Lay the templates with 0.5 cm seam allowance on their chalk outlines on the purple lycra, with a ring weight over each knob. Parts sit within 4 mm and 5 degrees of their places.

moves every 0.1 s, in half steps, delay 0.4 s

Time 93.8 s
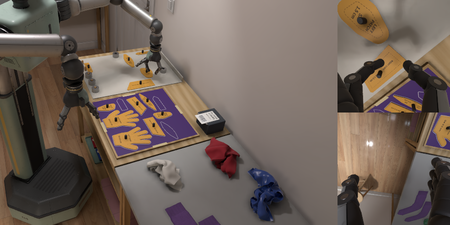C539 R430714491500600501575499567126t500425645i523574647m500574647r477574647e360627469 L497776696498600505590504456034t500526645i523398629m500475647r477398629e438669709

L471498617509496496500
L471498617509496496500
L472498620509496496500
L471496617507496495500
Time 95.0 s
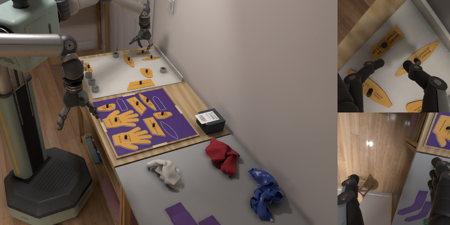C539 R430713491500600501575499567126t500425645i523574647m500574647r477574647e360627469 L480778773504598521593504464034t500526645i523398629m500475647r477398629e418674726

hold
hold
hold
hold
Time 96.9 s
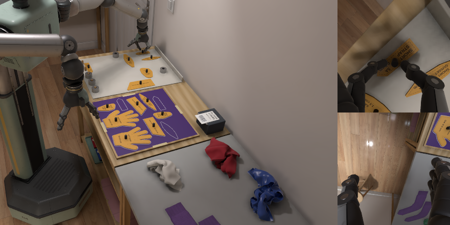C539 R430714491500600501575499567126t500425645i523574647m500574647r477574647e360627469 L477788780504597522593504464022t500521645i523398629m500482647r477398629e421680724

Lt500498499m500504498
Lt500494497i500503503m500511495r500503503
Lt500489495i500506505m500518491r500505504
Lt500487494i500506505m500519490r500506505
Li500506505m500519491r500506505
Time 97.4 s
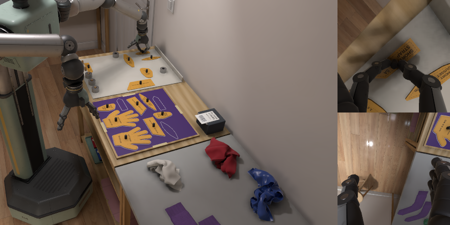C539 R430714491500600501575500567126t500425645i523574647m500574647r477574647e360627469 L477790780504597523593504465010t500516645i523398629m500488648r477398629e421682723

Lt500488495i500506505r500506505
Li500507505r500507505
Li500507505r500507504
L498490499r500507504
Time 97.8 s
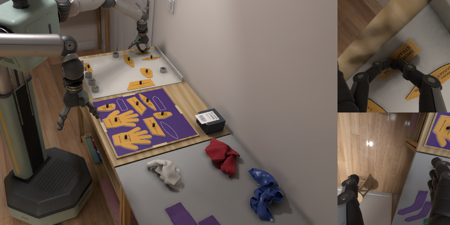C539 R430714491500600501575500567126t500425645i523574647m500574647r477574647e360627469 L477790780504597523593504465008t500515644i523403634m500489646r477403633e421682723

L498474499i500505503r500507504
L497460496i500503502r500507504
L497452494r500507504
L493454475500502500500i500502501r500506503
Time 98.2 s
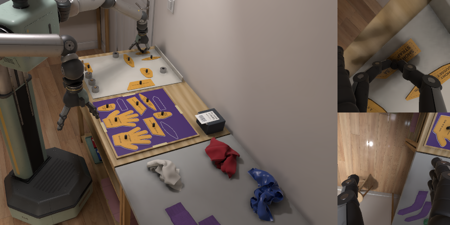C539 R430714491500600501575500567126t500425645i523574647m500574647r477574647e360627469 L477790780504597523593504465008t500515644i523410639m500489646r477411639e421682723

L490460444500510500500i500501500
L486468414500518500500
L482480393500524500500i500502501
L483490380500528500500i500504502r500501500
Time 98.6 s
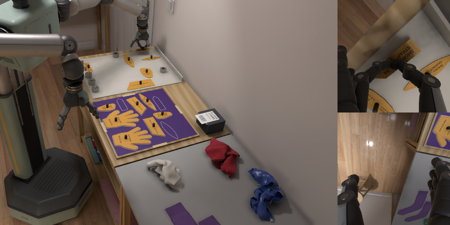C539 R430714491500600501575500567126t500425645i523574647m500574647r477574647e360627469 L477782779504597523593504465008t500515644i523414642m500489646r477419644e418678726

L483496376498532499500
L484498378497534501500
L482500377499536502500i500503501e485502503
L482500377500538500500e495506502
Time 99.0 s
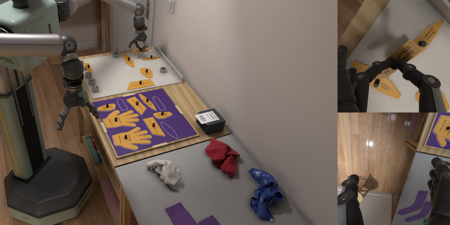C539 R430713491500600501575500567126t500425645i523574647m500574647r477574647e360627469 L474776759508597522587504451008t500515644i523416642m500489646r477422645e404674733

L481498379498538499500
L481498379497540501500i500502501
L483498380499540502500
L482498377500542500500
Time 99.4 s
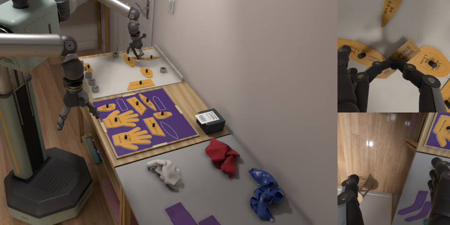C539 R430714491500600501575500566126t500425645i523574647m500574647r477574647e360627469 L471776732513597520571504430008t500515644i523420644m500489646r477422645e398674735

L482500377500542500500
L481500379499540502500
L482498382497540501500
L483498383498540499500e568500465
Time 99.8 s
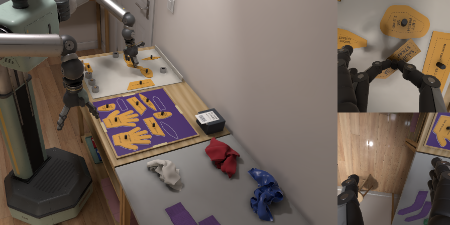C539 R430713491500600501575500567126t500425645i523574647m500574647r477574647e360627469 L468776705518597515547505412008t500515644i523422645m500489646r477422645e400674734

L483498380500538500500e583496455
L484496378500538500500e588498442
L482500382499536502500e587498432
L482500382499532502500
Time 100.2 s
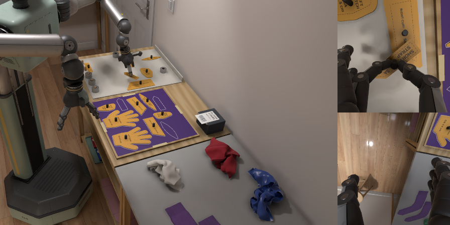C539 R430714491500600501575500567126t500425645i523574647m500574647r477574647e360627469 L464776679522597508517504402008t500515644i523423645m500489646r477422645e411674730

L483498380498530499500
L483504387498528499500
L486512398500524500500
L489522422500516500500
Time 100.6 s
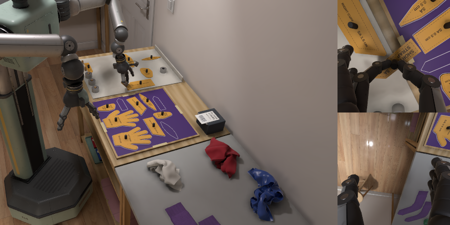C539 R430714491500600501575500567126t500425645i523574647m500574647r477574647e360627469 L461776652523597502488505401008t500515644i523423645m500489646r477422645e430674718

L492530452
L495526481
L496512495
hold
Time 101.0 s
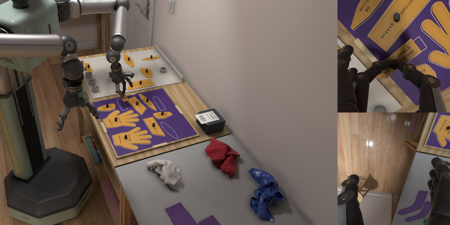C539 R430714491500600501575499567126t500425645i523574647m500574647r477574647e360627469 L459779628523597498469505405008t500515644i523423645m500489646r477422645e447676698

hold
hold
hold
hold
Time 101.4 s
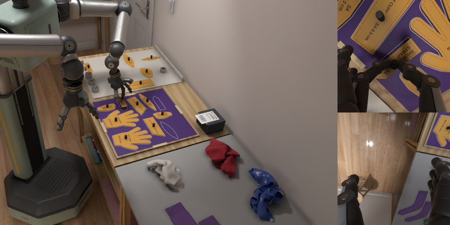C539 R430714491500600501575499567126t500425645i523574647m500574647r477574647e360627469 L458783623523597497468505405008t500515644i523423645m500489646r477422645e450680691

L501498503
hold
hold
L497500501
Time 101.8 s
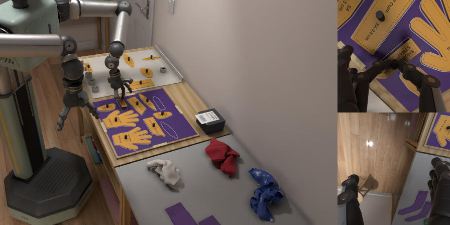C539 R430714491500600501575499567126t500425645i523574647m500574647r477574647e360627469 L458783623523597497468505405008t500515644i523423645m500489646r477422645e450680691

hold
hold
L499506502
L499514502
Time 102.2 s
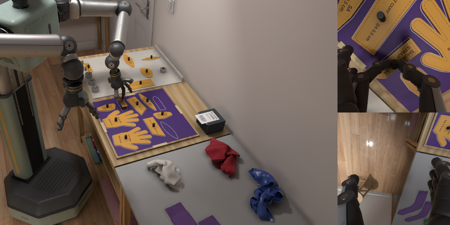C539 R430714491500600501575499567126t500425645i523574647m500574647r477574647e360627469 L458783624523597497468504405008t500515644i523423645m500489646r477422645e450680691

L497520501500502500500e503506495
L497520501
L498516499
L497510501
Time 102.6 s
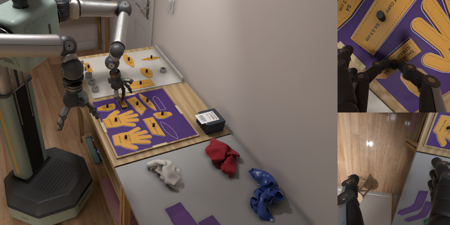C539 R430714491500600501575499567126t500425645i523574647m500574647r477574647e360627469 L458785624523597497468505405008t500515644i523423645m500489646r477422645e450680691

hold
hold
Lt500493498m500511496
Lt500499500m500501500
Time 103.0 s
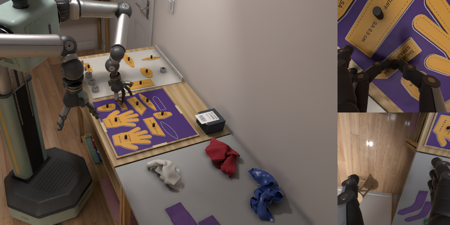C539 R430714491500600501575499567126t500425645i523574647m500574647r477574647e360627469 L458789624523597497467505406008t500515644i523423645m500489646r477422645e450682690

Lt500501500m500499500
hold
Lt500501499m500500499
Lt500501500m500500499
Lt500504500m500497500
Lt500504500m500496500
Li500498499m500497500r500498499
Lt500501500i500487493m500497500r500488494
Lt500499500i500481489r500483491
Li500482488r500486492
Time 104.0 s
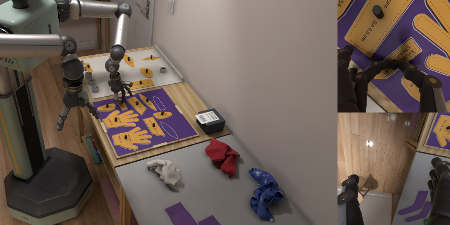C539 R430714491500600501575499567126t500425645i523574647m500574647r477574647e360627469 L458789624523597497467505406013t500518644i523423645m500487646r477422645e450682690

Li500488491r500487491
Li500492494r500491493
Li500495496r500493494
L498492499t500504500m500496500
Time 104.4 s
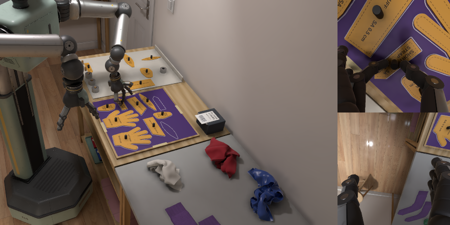C539 R430714491500600501575499567126t500425645i523574647m500574647r477574647e360627469 L458789624523597497467505406020t500520644i523412640m500483646r477412640e450682690

L500476500t500508500m500493500
L498462508500498500500t500511500m500490500r500497498
L497454521t500512500m500489500
L495456545501492503500t500512500m500488500r500498498
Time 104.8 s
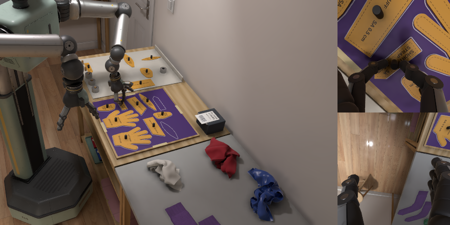C539 R430714491500600501575499567126t500425645i523574647m500574647r477574647e360627469 L458789624523597497467505406019t500519644i523398630m500482646r477399631e450682690

L495464582501482503500t500512500m500488500
L494476609500474504500
L491490621500468504500
L492498624501466507500
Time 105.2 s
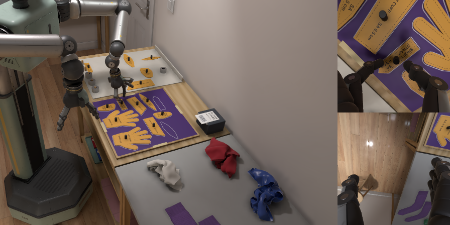C539 R430714491500600501575499567126t500425645i523574647m500574647r477574647e360627469 L458782625523597497468504405038t500529645i523398630m500473647r477398630e449678693

L491500621501464507500
L491498621499460506500
L489498622499458506500
L484498622499456506500
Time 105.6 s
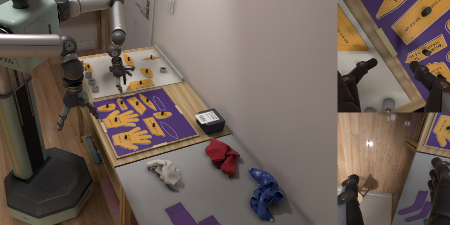C539 R430714491500600501575499567126t500425645i523574647m500574647r477574647e360627469 L457776647520598501486504401060t500539645i523398630m500462647r477397629e435675713

L481498620499456506500
L479498619499456506500e409504531
L474498621497456505500
L470498619495458504500
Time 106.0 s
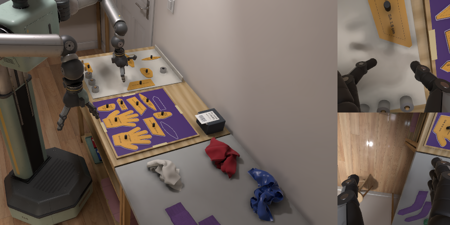C539 R430714491500600501575499566126t500425645i523574647m500574647r477574647e360627469 L455777675514599505516502401062t500540645i523398630m500461647r477397629e412674729

L466498621497458505500
L466498618497458505500e434506507
L462498616495460504500
L461498614496462503500
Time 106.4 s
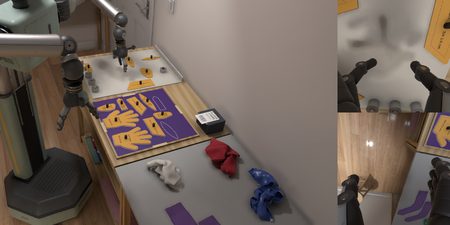C539 R430714491500600501575499566126t500425645i523574647m500574647r477574647e360627469 L450776701508600506548501412062t500540645i523398629m500461647r477397629e391675737

L458498616496466503500
L459500610496470503500e475502500
L462506600497474501500e484506500
L471512580500482500500e496502500
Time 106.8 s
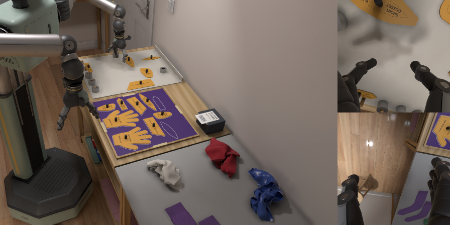C539 R430714491500600501575499567126t500425645i523574647m500574647r477574647e360627469 L442777728502600503573500431062t500540645i523398629m500461647r477397629e375675739

L478516556500492500500e506500501
L488514530500498500500e509500500
L494508510e504502500
hold
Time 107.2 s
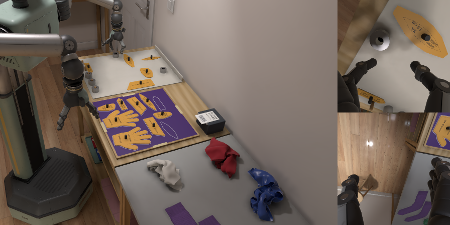C539 R430714491500600501575499567126t500425645i523574647m500574647r477574647e360627469 L433777752500600500587500451062t500540645i523398629m500461647r477397629e368675739

hold
hold
hold
hold
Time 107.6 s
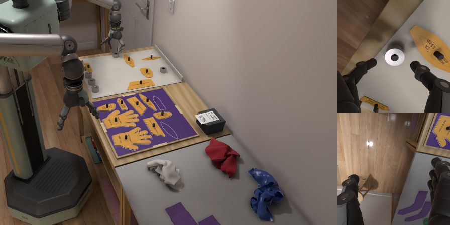C539 R430714491500600501575500567126t500425645i523574647m500574647r477574647e360627469 L430781760500600499589500454062t500540645i523398629m500461647r477397629e369675739

L497498498
hold
L497498498
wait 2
L498510499t500499500m500501500
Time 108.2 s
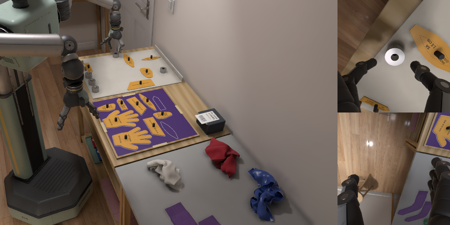C539 R430714491500600501575500567126t500425645i523574647m500574647r477574647e360627469 L430781760500600500589500454062t500540645i523398629m500461647r477397629e369675739

L499524497t500495500m500505500
L501528498
L499526497t500495500m500505500
L497520498t500495500m500505500
L498510499t500495500m500505500
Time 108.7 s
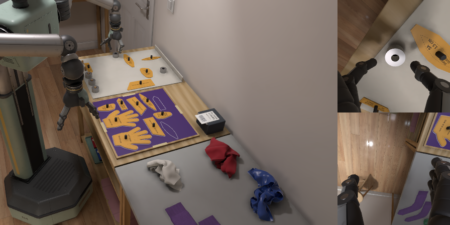C539 R430714491500600501575499567126t500425645i523574647m500574647r477574647e360627469 L430783760500600500589500454061t500540645i523398629m500461647r477397629e369675739

L498504499t500496500m500505500
Lt500496500m500505500
Lt500496500m500505500
Lt500501500m500505500
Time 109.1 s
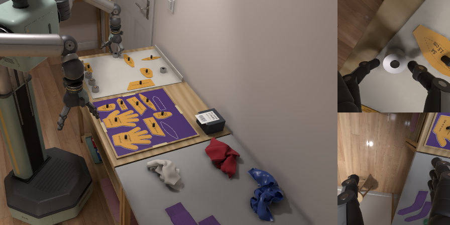C539 R430714491500600501575500567126t500425645i523574647m500574647r477574647e360627469 L430788760500600500589500454049t500534645i523398629m500468647r477397629e372676739

Lt500500501m500501500
Lt500495499i500501501m500508498r500502502
Lt500489498i500506505m500515496r500506505
Lt500486496m500520493r500506505
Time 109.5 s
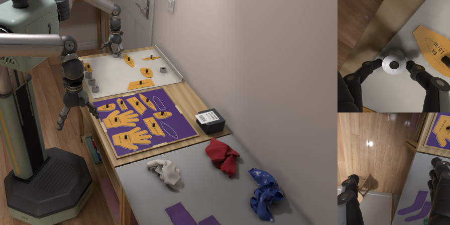C539 R430714491500600501575499567126t500425645i523574647m500574647r477574647e360627469 L430789760500600500589500454041t500531645i523398629m500473647r477397629e372676739

Li500506505r500506505
Lt500486496i500506505m500520493r500506505
L498494499i500507505r500506505
L499478497i500507505r500507505e491502500
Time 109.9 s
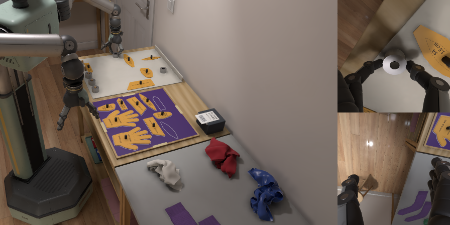C539 R430714491500600501575500567126t500425645i523574647m500574647r477574647e360627469 L430789760500600500589500454038t500530645i523401632m500475646r477400632e372676739

L498464495
L505454480i500505503
L510450458r500503502
L524460424
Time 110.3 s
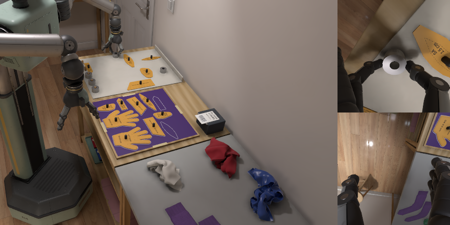C539 R430714491500600501575500567126t500425645i523574647m500574647r477574647e360627469 L430788760500600500589500454037t500530645i523408638m500475646r477407637e372676739

L531476396502502501500i500503502r500503502e512508500
L536488383
L541494378500502500500r500501500
L538498379i500500499r500499499e564486500
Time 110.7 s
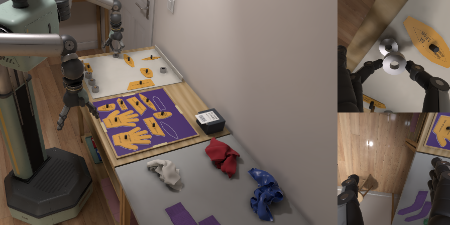C539 R430713491500600501575500567126t500425645i523574647m500574647r477574647e360627469 L433779753500600500589500454037t500529645i523414642m500475646r477412641e369675739

L538500379498502499500i500499499r500500499
L536500378497504501500i500500499r500503501
L538496379498504499500i500504502r500505502
L537498381r500506503
